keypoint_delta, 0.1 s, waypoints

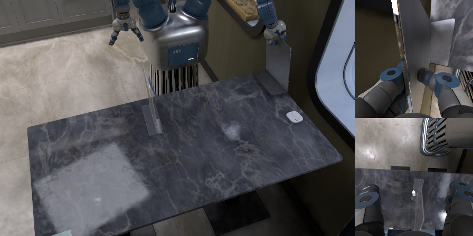R -248 915 1393, 0 100 0, 94 0 34, 115, tips 0 -72 116, 15 70 117, -15 70 117. L 499 965 1452, 47 87 18, -81 50 -30, 0, tips 0 15 113, 15 -5 118, -15 -4 118. Camera 2009, 0 72 69, 100 0 0

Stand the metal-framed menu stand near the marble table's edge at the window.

R499500500 L502504501501500500501500500t500484489i500517488m500516488
